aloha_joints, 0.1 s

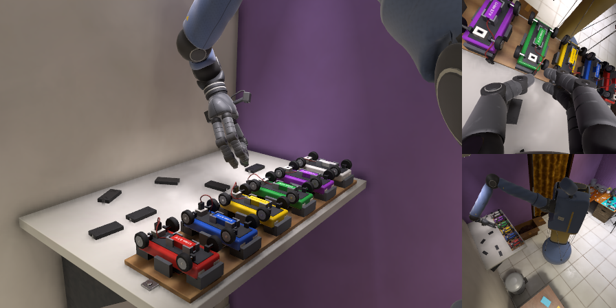R joints -23 131 -47 90 -43 69 13, 295 -854 910, -35 47 -81, 39 86 33, 15, tips 0 -20 177, 15 18 178, -15 18 178. Torso joints 587. Base. Camera 356 109 1231, -4 -95 -31, -100 3 3
[-0.410, 2.286, -0.820, 1.566, -0.759, 1.203, 0.224, 0.10, 0.000, -0.020, 0.177, 0.015, 0.018, 0.178, -0.015, 0.018, 0.178, 0.587, 0.000, 0.000, 0.000]

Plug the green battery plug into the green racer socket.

[-0.414, 2.273, -0.812, 1.565, -0.758, 1.190, 0.230, 0.11, 0.000, -0.020, 0.177, 0.015, 0.018, 0.178, -0.015, 0.018, 0.178, 0.587, 0.000, 0.000, 0.000]
